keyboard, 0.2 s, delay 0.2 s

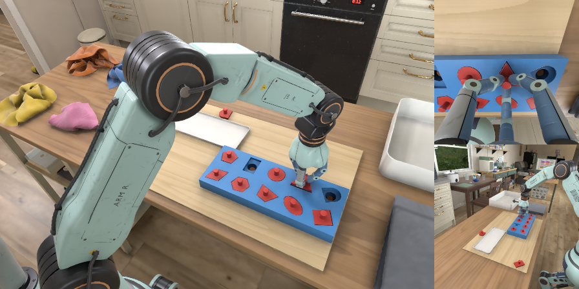R 177 656 497, 0 100 0, 49 0 -87, 9, tips 0 -13 146, 11 6 146, -10 6 147. Base. Camera 1526, -6 71 70, 100 8 0

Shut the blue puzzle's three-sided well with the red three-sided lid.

> f4 x9
